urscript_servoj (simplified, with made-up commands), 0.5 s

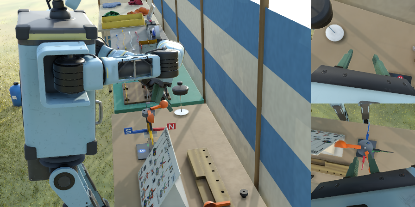R joints 91 -10 -99 66 -74 89 -117, 357 106 967, -35 -7 -94, -20 98 1, 28. L joints 57 58 -81 101 -141 46 50, 477 308 825, 49 -10 -87, -17 -98 2, 60. Torso joints 516. Base. Camera -43 -1413 1644, 23 88 -41, 96 -28 -7
right: servoj([1.5909, -0.1676, -1.7235, 1.1451, -1.2973, 1.5584, -2.0505])
right: rq_move(190)
left: servoj([0.9964, 1.0036, -1.4206, 1.7638, -2.4529, 0.8110, 0.8756])
left: rq_move(117)
set_torso([0.516])
set_base([0.000, 0.000, 0.0000])

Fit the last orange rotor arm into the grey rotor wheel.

right: servoj([1.6071, 0.0874, -1.7030, 1.3810, -1.2873, 1.4470, -1.7068])
right: rq_move(178)
